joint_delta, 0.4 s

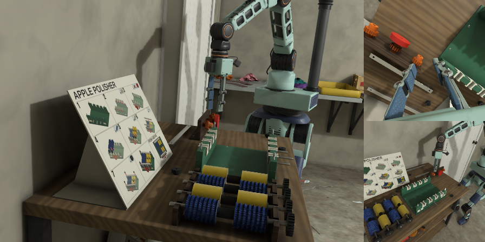R joints -3 36 -21 91 15 55 0, 559 -109 148, 2 0 -100, 38 92 1, 44. Torso joints 367. Base. Camera 1805 445 400, -85 -47 -23, -50 86 7

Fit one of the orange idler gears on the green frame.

R482405401691526431721506 B500500500
